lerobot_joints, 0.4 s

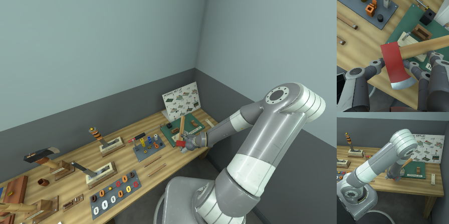R joints 40 44 36 142 -13 -14 25, 450 91 89, 29 40 -87, 92 -37 14, 41, tips 0 -31 175, 30 97 175, 0 34 178, -30 96 176. Torso joints 808. Base. Camera 20 166 917, 68 7 -73, 10 -99 0
{"j1.pos": 39.5, "j2.pos": 44.0, "j3.pos": 35.7, "j4.pos": 142.2, "j5.pos": -13.1, "j6.pos": -14.0, "j7.pos": 25.1, "grip.pos": 27, "thumb_x.pos": 0.0, "thumb_y.pos": -30.9, "thumb_z.pos": 175.3, "index_x.pos": 30.3, "index_y.pos": 96.8, "index_z.pos": 175.5, "middle_x.pos": 0.0, "middle_y.pos": 33.7, "middle_z.pos": 178.2, "ring_x.pos": -30.3, "ring_y.pos": 96.4, "ring_z.pos": 175.6, "t1.pos": 808.0, "forward.pos": 0.0, "left.pos": 0.0, "turn_left.pos": 0.0}

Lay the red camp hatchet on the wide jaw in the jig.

{"j1.pos": 32.9, "j2.pos": 34.1, "j3.pos": 36.5, "j4.pos": 139.4, "j5.pos": -8.9, "j6.pos": 1.3, "j7.pos": 28.6, "grip.pos": 18, "thumb_x.pos": 0.0, "thumb_y.pos": -9.3, "thumb_z.pos": 167.5, "index_x.pos": 30.3, "index_y.pos": 94.7, "index_z.pos": 176.6, "middle_x.pos": 0.0, "middle_y.pos": -0.4, "middle_z.pos": 165.5, "ring_x.pos": -30.3, "ring_y.pos": 94.3, "ring_z.pos": 176.8, "t1.pos": 808.3, "forward.pos": 0.0, "left.pos": 0.0, "turn_left.pos": 0.0}
